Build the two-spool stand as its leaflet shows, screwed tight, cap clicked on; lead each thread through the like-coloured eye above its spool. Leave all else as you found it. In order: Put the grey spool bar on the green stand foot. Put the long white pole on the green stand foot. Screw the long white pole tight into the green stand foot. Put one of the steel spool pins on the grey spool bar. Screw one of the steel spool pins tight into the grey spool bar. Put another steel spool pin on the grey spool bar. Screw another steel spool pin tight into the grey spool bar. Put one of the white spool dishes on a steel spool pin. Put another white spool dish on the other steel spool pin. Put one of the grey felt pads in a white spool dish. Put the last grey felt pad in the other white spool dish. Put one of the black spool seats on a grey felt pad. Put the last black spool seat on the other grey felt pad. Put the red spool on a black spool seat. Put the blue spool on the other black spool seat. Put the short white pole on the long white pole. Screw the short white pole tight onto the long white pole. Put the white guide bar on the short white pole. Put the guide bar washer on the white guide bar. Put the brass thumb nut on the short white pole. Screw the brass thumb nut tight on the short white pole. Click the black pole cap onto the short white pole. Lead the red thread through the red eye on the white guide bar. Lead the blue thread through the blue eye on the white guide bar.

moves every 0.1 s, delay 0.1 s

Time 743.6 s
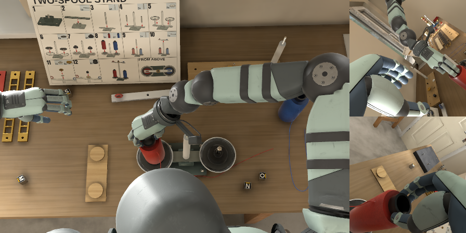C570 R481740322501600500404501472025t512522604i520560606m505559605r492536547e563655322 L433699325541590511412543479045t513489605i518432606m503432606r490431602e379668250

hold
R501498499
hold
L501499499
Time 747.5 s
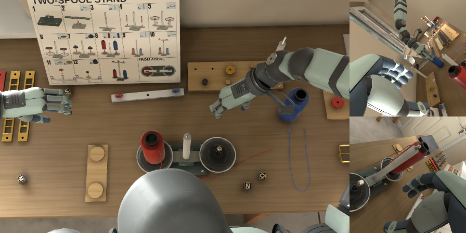C570 R535741341500600499403500476054t513506604i520572605m505572605r492534555e598652310 L433699325541590511412543479045t513489605i518432606m503432606r490431602e379668250

R551509514500501499500e514507492
R549509515500502499500
R549508516
R549507517500501500500
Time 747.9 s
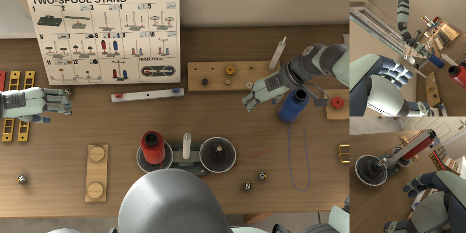C570 R556745348501600499402500478054t513506604i520572605m505572605r492534555e605654306 L433699325541590511412543479045t513489605i518432606m503432606r490431602e379668250

R549506518500501500500
R546505518
R542504517500501500500
R532504512
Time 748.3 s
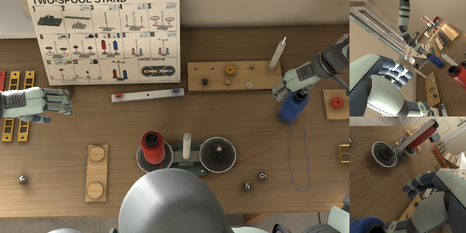C570 R576747356500600499402500480054t513506604i520572605m505572605r492534555e605657306 L433699325541590511412543479045t513489605i518432606m503432606r490431602e379668250

R521503507
R510500503
hold
hold
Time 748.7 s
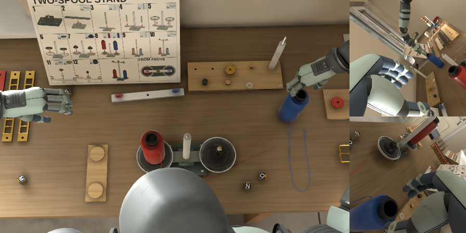C570 R584748359500600498402500480054t513506604i520572605m505572605r492534555e604660308 L433699325541590511412543479045t513489605i518432606m503432606r490431602e379668250

hold
hold
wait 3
R499500498
hold
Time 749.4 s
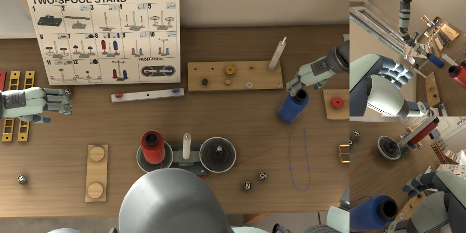C570 R584748359500600499402500480054t513506604i520572605m505572605r492534555e604660308 L433699325541590511412543479045t513489605i518432606m503432606r490431602e379668250

R500500498
R500502498
R500505498
R501506499
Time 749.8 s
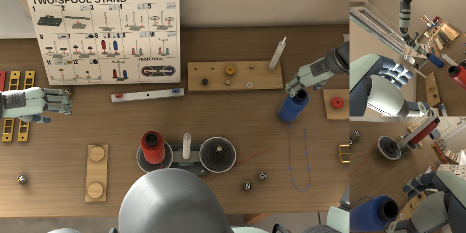C570 R583750358500600499402500480054t513506604i520572605m505572605r492534555e604661308 L433699325541590511412543479045t513489605i518432606m503432606r490431602e379668250

R501505499
R500505498
R500505498
R500505499
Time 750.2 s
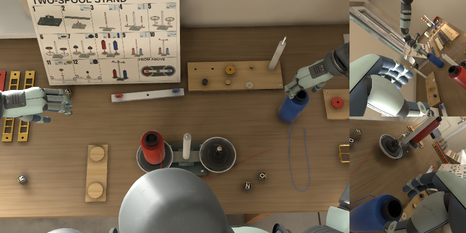C570 R583752358500600498402500480054t513506604i520572605m505572605r492534555e603662308 L433699325541590511412543479045t513489605i518432606m503432606r490431602e379668250

R501505499
R501505499
R500505499
R500505499
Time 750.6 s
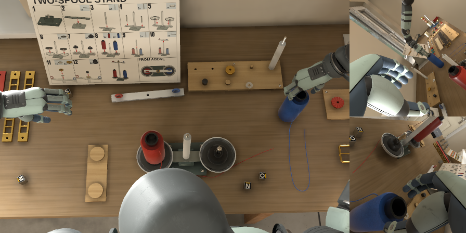C570 R584754358500600499402500480054t513506604i520572605m505572605r492534555e603664309 L433699325541590511412543479045t513489605i518432606m503432606r490431602e379668250

R500505499
R500505499
R501504499
hold
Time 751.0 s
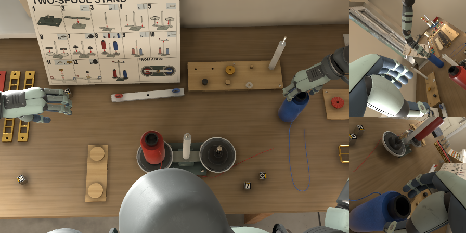C570 R583757358500600498402500480054t513506604i520572605m505572605r492534555e603666309 L433699325541590511412543479045t513489605i518432606m503432606r490431602e379668250

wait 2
Rt500504500i500496500m500496500
Rt500506500i500495500m500495500
Ri500495500m500495500
Rt500505500i500495500m500495500
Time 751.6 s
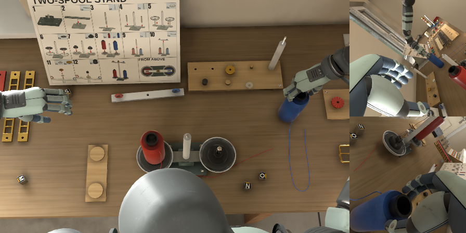C570 R584757358500600499402500480046t513510604i520569605m505569606r492534555e603666309 L433699325541590511412543479045t513489605i518432606m503432606r490431602e379668250

Rt500504500i500495500m500499500
Rt500504500i500495500
Rt500504500i500495500m500501500
Ri500499500
Rt500504500
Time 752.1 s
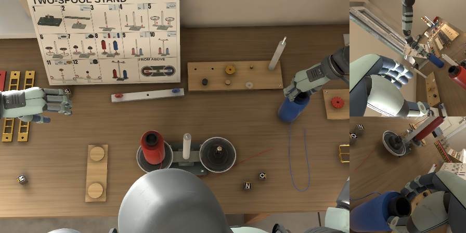C570 R583757358500600499402500480039t513515604i520564606m505568606r492534555e603666309 L433699325541590511412543479045t513489605i518432606m503432606r490431602e379668250

Rt500506499i500496499m500496499
Rt501518496i499488498m500489498r500500498
Rt502529490i498482496m500483495
Rt503532489i498481496m499483495r500500497
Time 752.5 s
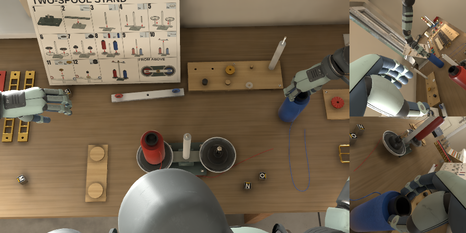C570 R583757358500600499402500480036t513517604i520564605m505567605r492534554e603666309 L433699325541590511412543479045t513489605i518432606m503432606r490431602e379668250

Rt503531489
Rr500500498
Ri498481495r500500498
Rm500482494r500500498
R500494499
R500484499r500500498
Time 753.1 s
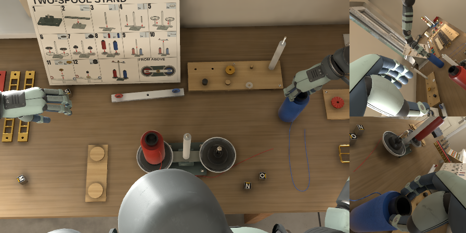C570 R583757358500600498402499480035t512518604i520564606m505568606r492534551e603666309 L433699325541590511412543479045t513489605i518432606m503432606r490431602e379668250

R497474497
R491469492
R479470485t505530488i498480495m500486496r500501499
R466473478e511479486
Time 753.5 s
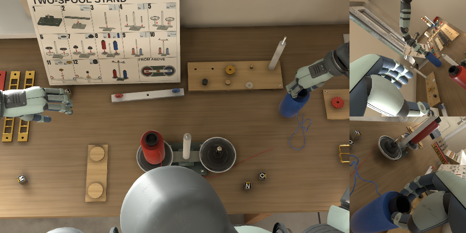C570 R581747357500600499402500480026t512522603i520561605m505561604r492534549e605656306 L433699325541590511412543479045t513489605i518432606m503432606r490431602e379668250

R458476473
R456477471500500500500
R456477471t505531487m499487496r500501499
R456477471
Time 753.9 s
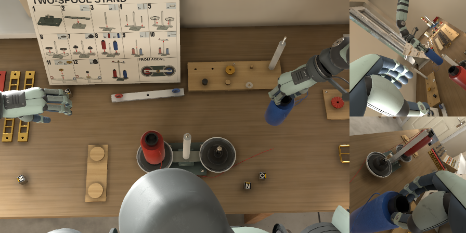C570 R566738347501600499402500480026t512522604i520560606m506560604r492535548e609651301 L433699325541590511412543479045t513489605i518432606m503432606r490431602e379668250

R456478471
R456478471
R456477471
R456477471e494492502
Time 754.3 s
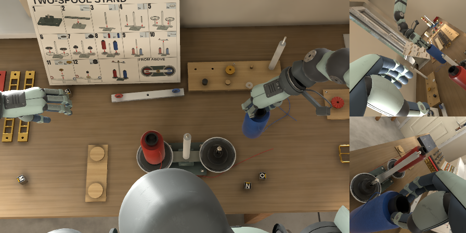C570 R547730336501600499402501480026t512522604i520560606m505560605r492536547e610645298 L433699325541590511412543479045t513489605i518432606m503432606r490431602e379668250

R459480473
R466486476
R477495483
R489506491
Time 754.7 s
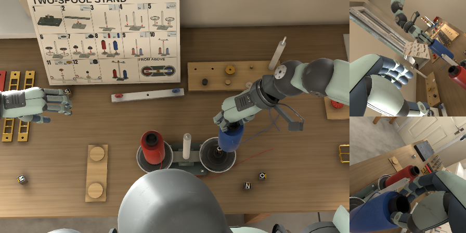C570 R530722325501600499402501481026t512522604i521560606m505560605r492536547e606642299 L433699325541590511412543479045t513489605i518432606m503432606r490431602e379668250

R498510497
hold
R502501500
R501499499
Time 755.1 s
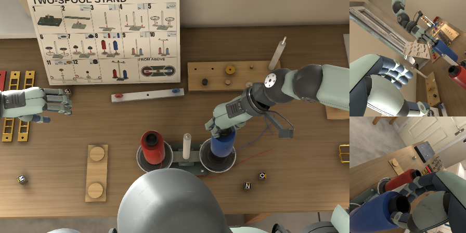C570 R527725323501600499402500480026t512522604i521560606m505560605r492536547e605643301 L433699325541590511412543479045t513489605i518432606m503432606r490431602e379668250

hold
hold
hold
hold
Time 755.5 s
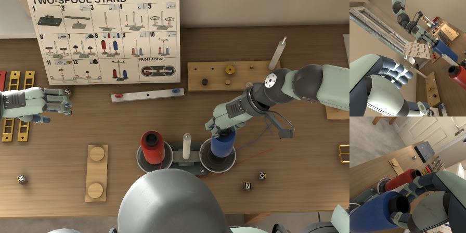C570 R527725323501600499402500480026t512522604i521560606m505560605r492536547e605643301 L433699325541590511412543479045t513489605i518432606m503432606r490431602e379668250

hold
hold
hold
R503499498500500502500
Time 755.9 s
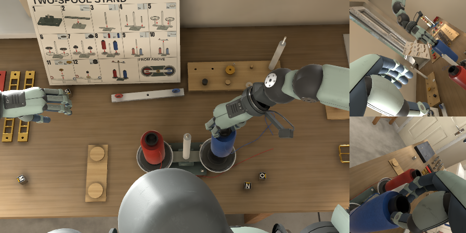C570 R527725323501600499402500480026t512522604i521560606m505560605r492536547e605643301 L433699325541590511412543479045t513489605i518432606m503432606r490431602e379668250

R504500498500500504500
R505506498500500504500
R504511499500500503500
R502515499
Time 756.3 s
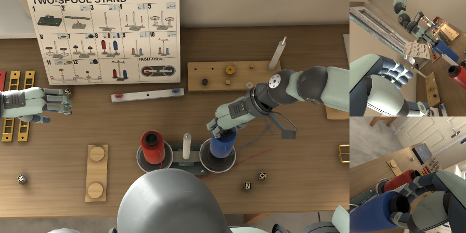C570 R528726323497600499402496480026t512522604i521560606m505560605r492536547e607645300 L433699325541590511412543479045t513489605i518432606m503432606r490431602e379668250

R501516499
R500514499
R501512499i497480494
R501506499
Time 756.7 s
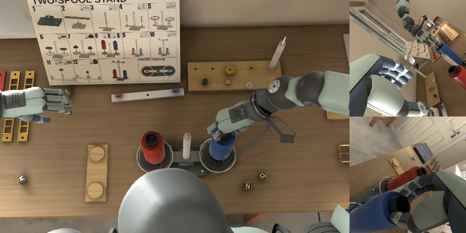C570 R528733323495600498402495480026t512522604i521560606m505560605r492536547e606648302 L433699325541590511412543479045t513489605i518432606m503432606r490431602e379668250

hold
hold
hold
hold
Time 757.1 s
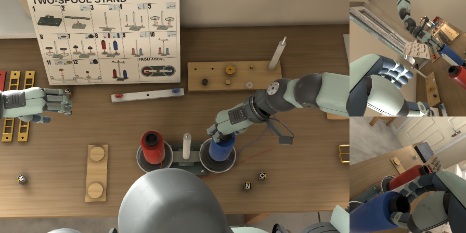C570 R528735323496600499402495480026t512522604i520560606m505560605r492536547e606649303 L433699325541590511412543479045t513489605i518432606m503432606r490431602e379668250

hold
hold
hold
hold
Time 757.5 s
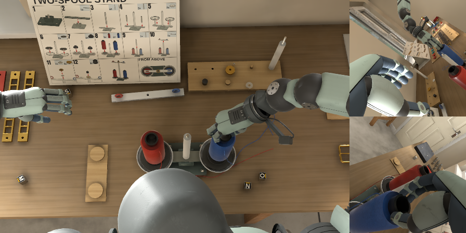C570 R528735323496600499402495480026t512522604i520560606m505560605r492536547e606649303 L433699325541590511412543479045t513489605i518432606m503432606r490431602e379668250

hold
hold
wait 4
R500499499
R499499498
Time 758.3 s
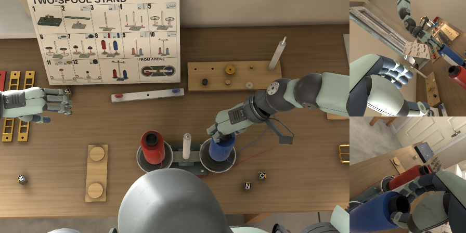C570 R528735323496600499402495480026t512522604i520560606m505560605r492536547e606649303 L433699325541590511412543479045t513489605i518432606m503432606r490431602e379668250

R499500498
R500502499
R501503499
R501504499
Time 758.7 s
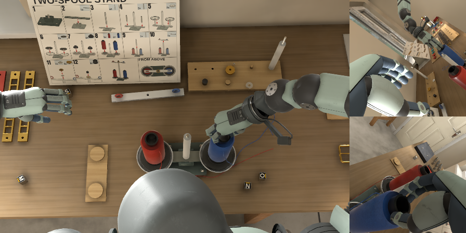C570 R528736323495600499402495480026t512522604i520560606m505560605r492536547e606650303 L433699325541590511412543479045t513489605i518432606m503432606r490431602e379668250

R501504499
R501504499
R501503499
R501503498
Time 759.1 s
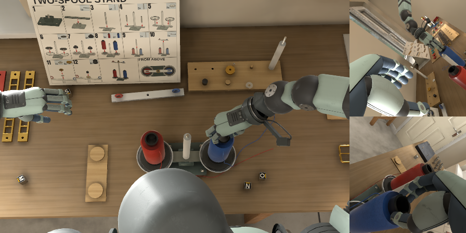C570 R528738323496600499402495480026t512522604i520560606m505560605r492536547e605651304 L433699325541590511412543479045t513489605i518432606m503432606r490431602e379668250

R501503498
R501504499
hold
R501500499
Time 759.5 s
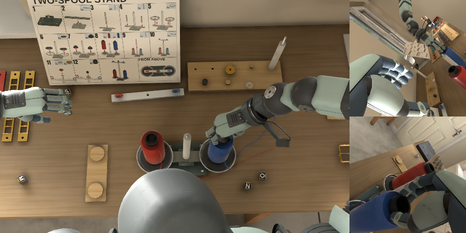C570 R528740323495600499402495480026t512522604i520560606m505560605r492536547e605652305 L433699325541590511412543479045t513489605i518432606m503432606r490431602e379668250

R501499499
hold
hold
Rt505531486i497479493m501488496
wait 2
R501500498t502518494i498488497m500493498
Rt500502500i500499500m499499500
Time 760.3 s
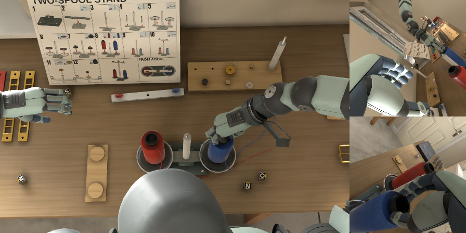C570 R528740323495600499402495480026t513522604i520560606m506560605r492536547e605652305 L433699325541590511412543479045t513489605i518432606m503432606r490431602e379668250

Rt499500500i500501500m499501500
Rt500500499
R501500499t500500499i500501500m500501500
Ri500501500m500501500
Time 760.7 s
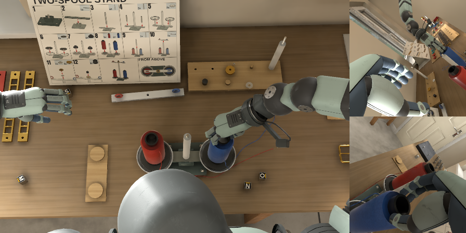C570 R528740322495600499402495480030t512519604i520562606m505562605r492536547e605652305 L433699325541590511412543479045t513489605i518432606m503432606r490431602e379668250

Rt500497500i500504500m500505500
Rt500490500i500507499m500510500r500499504
Rt500487500i500509499m500511500r500498505
Rt500490500r500498506
Rt500495501i500503500m500503500r500499505
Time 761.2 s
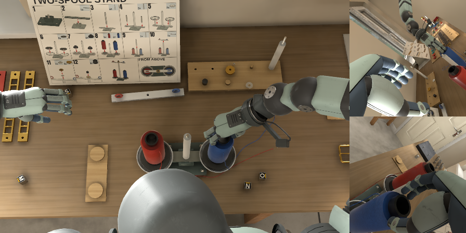C570 R528740322495600499402495480045t512512604i520569605m505570605r492535550e605652305 L433699325541590511412543479045t513489605i518432606m503432606r490431602e379668250

Rm500499500
hold
Rm500498500
hold
hold
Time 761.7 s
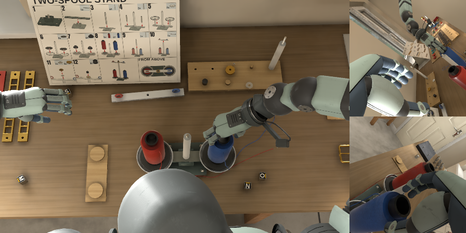C570 R528740322495600499402495480053t512507605i520572605m505572605r492534555e605652305 L433699325541590511412543479045t513489605i518432606m503432606r490431602e379668250

R501490499
R502481501500501500500i500498500m500498500
R509479512500505500500t500504500i500495500m500495500
R517484524500509499500
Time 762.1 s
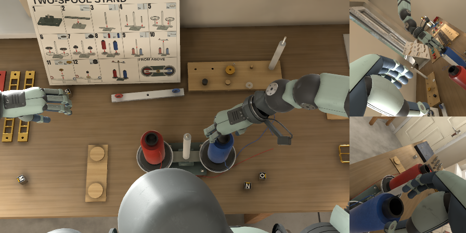C570 R528735323495600499402495482052t512507605i520571605m505571605r492534555e605650304 L433699325541590511412543479045t513489605i518432606m503432606r490431602e379668250

R524492535500513499500i500495500m500495500
R527499541500516499500t500504500i500496500m500496500
R529504544500517500500t500504500
R528504544500516500500t500504500
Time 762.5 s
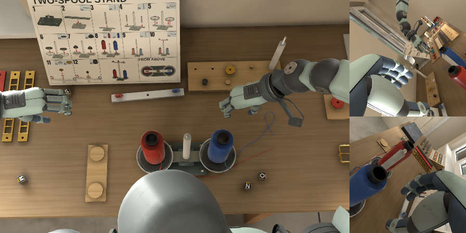C570 R539733341497600499400497505040t512512605i520565605m505564605r492534555e609649300 L433699325541590511412543479045t513489605i518432606m503432606r490431602e379668250

R528504543500516499500i499498500m500498500
R528504543500516499500t501509498i499494499m500495499r500500498e496509507
R528504543500517499500t500501500i500499500m501500500r500500501e495510508
R529503544500517499500i500501500m500501500r500500501e493511510
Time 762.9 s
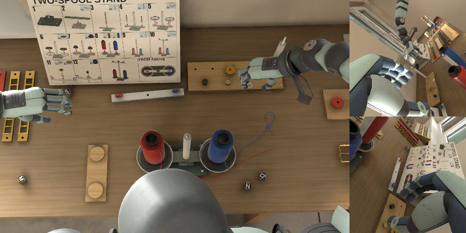C570 R550735358497600499403498525031t513517604i520561605m505561605r492534554e608652302 L433699325541590511412543479045t513489605i518432606m503432606r490431602e379668250

R528503544500516499500m500503501
R528504543500516499500i500502500
R528504543500516499500
R528503543500517499500
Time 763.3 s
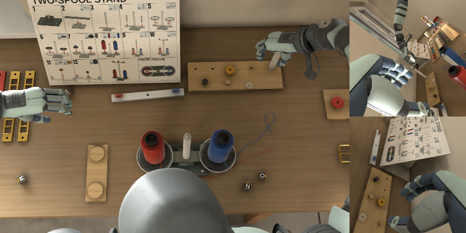C570 R561737377499600499412500548036t512515605i520563605m505564605r492534556e604656306 L433699325541590511412543479045t513489605i518432606m503432606r490431602e379668250

R526503541500516499500
R524503537501514499500
R519502528501511499500
R513501518500508499500
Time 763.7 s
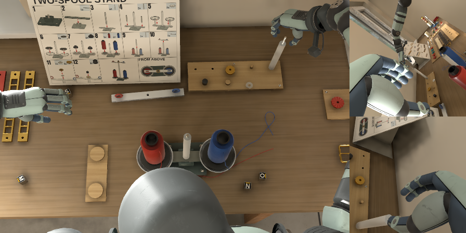C570 R572738394500600499424501566036t512515605i520564605m505564605r492534556e596662313 L433699325541590511412543479045t513489605i518432606m503432606r490431602e379668250

R507500508
R502500501501501500500
hold
R501499498
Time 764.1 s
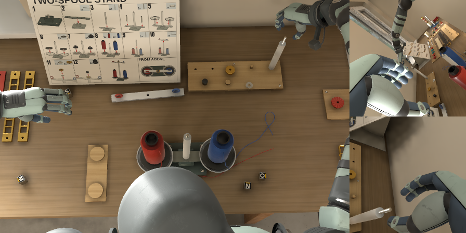C570 R574739398500600499428501569036t512515605i520564605m505564605r492534556e592666316 L433699325541590511412543479045t513489605i518432606m503432606r490431602e379668250

R501500498
R501506499
R501513499
R500518498
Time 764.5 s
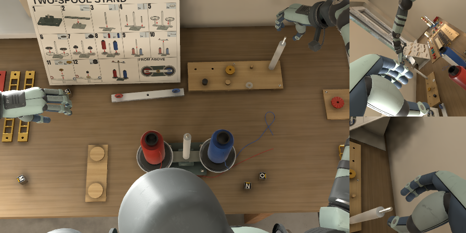C570 R574740398500600499428501569036t512515605i520564605m505564605r492534556e592666316 L433699325541590511412543479045t513489605i518432606m503432606r490431602e379668250

R500519498
R501519498
R501519498
R500519498500500500500
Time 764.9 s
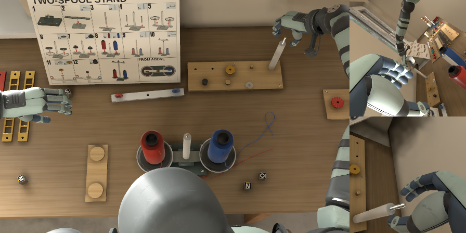C570 R574749398500600499428501569036t512515605i520564605m505564605r492534556e590672316 L433699325541590511412543479045t513489605i518432606m503432606r490431602e379668250

R500519498
R500519498
R500519498
R501517498
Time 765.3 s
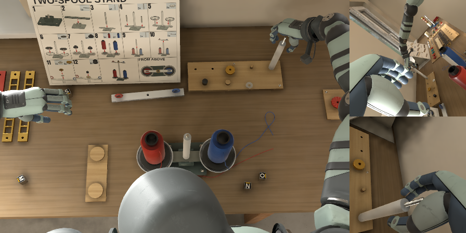C570 R574757398500600499428501569036t512515605i520564605m505564605r492534556e587679317 L433699325541590511412543479045t513489605i518432606m503432606r490431602e379668250

R501515498
R500508498
hold
hold
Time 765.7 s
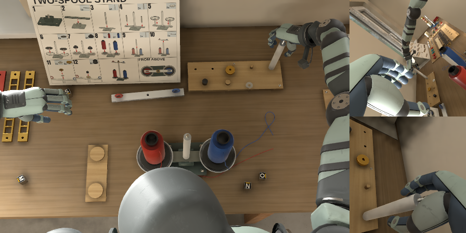C570 R574762398500600499428501569036t512515605i520564605m505564605r492534556e584686317 L433699325541590511412543479045t513489605i518432606m503432606r490431602e379668250

Rt500503500i500499500m500498500
R501499498t500506500i500496500m500495500
Rm500495500
Rt500506500i500496500m500495500
Rt500505500i500496500m500494500
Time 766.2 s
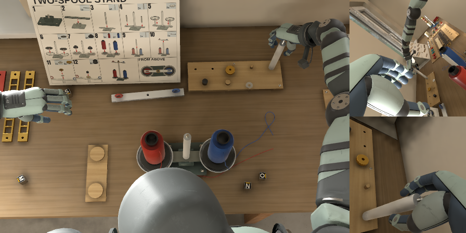C570 R574762398500600499428501569028t513520605i520561605m505560605r492534556e584686317 L433699325541590511412543479045t513489605i518432606m503432606r490431602e379668250

Rt500505500i500496500m500495500
Rt500505500i500496500m500494500
Rt500505500i500496501m500494500
Rt500505500i500496501m500494500
